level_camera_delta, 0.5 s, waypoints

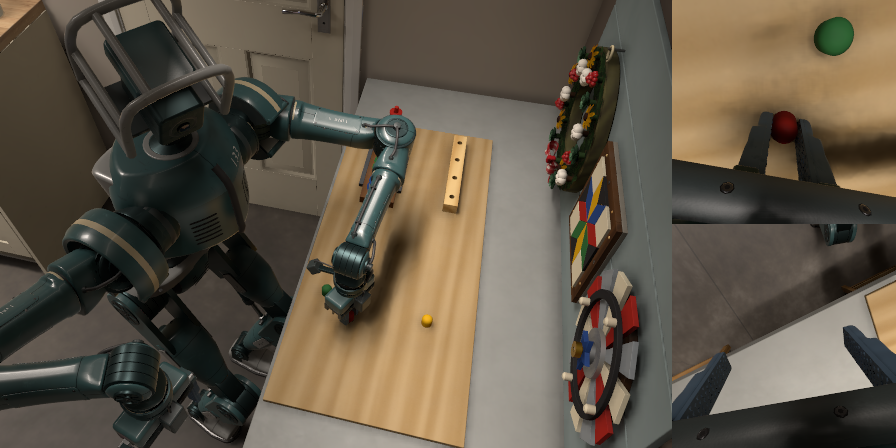R -257 881 300, 0 100 0, 47 0 88, 110. L 34 1093 626, 0 100 0, 65 0 76, 23. Base. Camera 1121, 0 78 63, 100 0 0

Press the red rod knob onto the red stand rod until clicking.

L506477515500500500477
